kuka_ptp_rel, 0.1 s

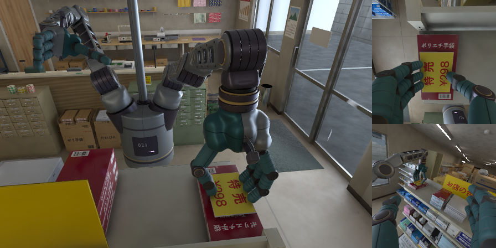R joints -9 -51 -14 147 53 27 -13, 435 -189 305, 85 51 -14, 53 -81 26, 202, tips 0 -119 232, 37 116 235, 0 116 235, -37 116 235. L joints -2 62 4 11 -26 105 86, 900 293 75, 4 2 -100, -1 -100 -2, 71, tips 0 53 231, 37 -45 234, 0 -45 235, -37 -46 234. Torso joints 475. Camera 1327 129 534, -85 9 -52, 11 99 -1

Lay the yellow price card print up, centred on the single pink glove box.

R: PTP_REL {A1 -0.06, A2 -0.01, A3 -0.07, A4 0.06, A5 0.02, A6 -0.06, A7 -0.08}
L: PTP_REL {A1 0.04, A2 -0.98, A3 0.31, A4 2.48, A5 -0.10, A6 -1.29, A7 0.75}
L: GRIP(55.7)
